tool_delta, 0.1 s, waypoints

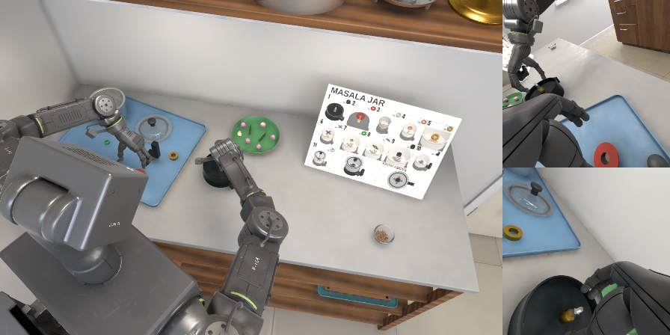R -55 1004 687, 0 100 0, -8 0 100, 50, tips 12 8 105, 20 71 105, 5 71 105, -9 34 55, -18 33 49. L -339 994 666, -11 96 -25, -96 -4 26, 68, tips 13 1 104, 20 -80 106, 5 -80 105, -8 -34 56, -18 -33 50. Base. Camera 1082, 4 83 55, 100 -5 0

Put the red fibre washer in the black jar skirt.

R482472483486526534501t500500500i500500500m500500500r500500500l500500500 L495499520498500499499t500500500i500501500m500500500r500500500l500501500 B500500500
